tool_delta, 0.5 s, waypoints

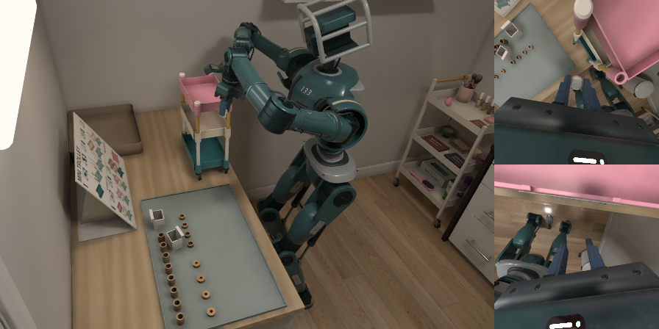R 16 752 1430, -1 100 0, -65 0 76, 34. L -35 691 1196, -15 98 9, 48 0 88, 22. Base. Camera 1049, 4 61 79, 100 -7 0

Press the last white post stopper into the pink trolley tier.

R500500500 L523571461499501504478 B500500500
